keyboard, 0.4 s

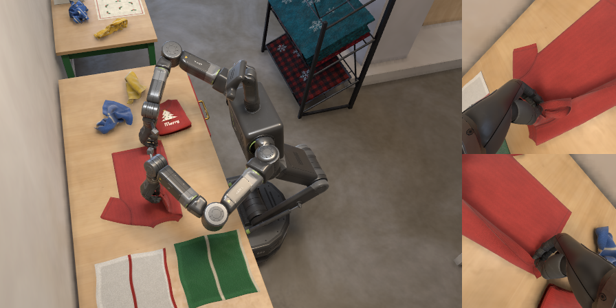R -268 1557 1269, 46 87 15, -83 49 -26, 0, tips 16 49 120, 23 57 126, 5 55 125, -12 49 122, -28 51 109. L -225 1529 976, 43 89 13, 85 -45 27, 0, tips 13 -50 120, 22 -57 127, 3 -55 126, -12 -47 122, -28 -50 109. Base. Camera 2383, 5 78 62, 100 -6 0

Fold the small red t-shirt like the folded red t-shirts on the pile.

R> a9 f10 s3 i1 l4 L> a18 f25 s5 i1 l2
